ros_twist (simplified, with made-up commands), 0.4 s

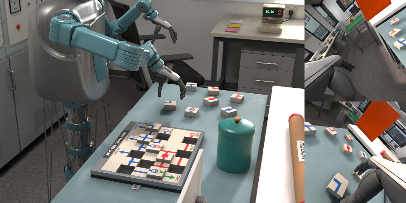R 444 -66 74, 0 0 -100, 100 -1 0, 82, tips 15 -1 125, 21 95 125, 4 95 126. L 361 421 181, 0 0 -100, -97 -26 0, 96, tips 15 12 123, 21 -106 124, 4 -106 125. Base. Camera 579 -1830 789, -11 91 -39, 99 12 1

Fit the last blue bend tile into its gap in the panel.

right_twist: {linear: {x: -0.001, y: 0.034, z: -0.016}, angular: {x: -0.01, y: 0.00, z: 0.11}}
right_gripper: {position: 0.082}
right_thumb: {thumb_x: 0.000, thumb_y: 0.000, thumb_z: 0.000}
right_index: {index_x: 0.000, index_y: 0.000, index_z: 0.000}
right_middle: {middle_x: 0.000, middle_y: 0.000, middle_z: 0.000}
left_twist: {linear: {x: 0.000, y: 0.000, z: 0.000}, angular: {x: 0.00, y: 0.00, z: 0.00}}
left_gripper: {position: 0.096}
left_thumb: {thumb_x: 0.000, thumb_y: 0.000, thumb_z: 0.000}
left_index: {index_x: 0.000, index_y: 0.000, index_z: 0.000}
left_middle: {middle_x: 0.000, middle_y: 0.000, middle_z: 0.000}
cmd_vel: {linear: {x: 0.000, y: 0.000}, angular: {z: 0.000}}
